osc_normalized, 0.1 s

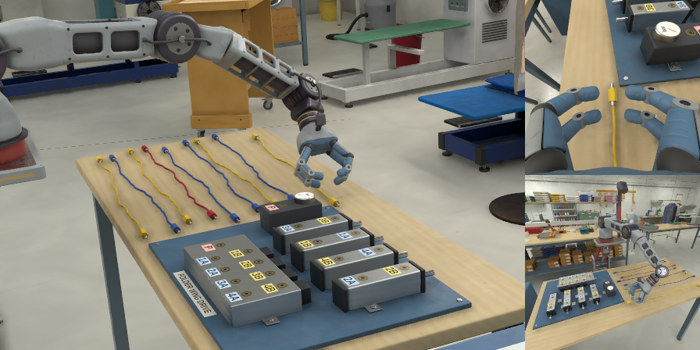R 900 -43 38, -8 -73 -68, -100 10 0, 32, tips 18 -24 131, 18 24 131, -18 24 131, -18 -24 131. Base. Camera 151 -1682 661, 32 89 -31, 93 -36 -7

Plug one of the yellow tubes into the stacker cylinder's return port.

[0.002, -0.019, -0.032, 0.000, 0.000, 0.014, 0.68, 0.000, 0.006, 0.000, 0.000, -0.008, 0.000, 0.000, -0.008, 0.000, 0.000, 0.008, 0.000, 0.000, 0.000, 0.000]
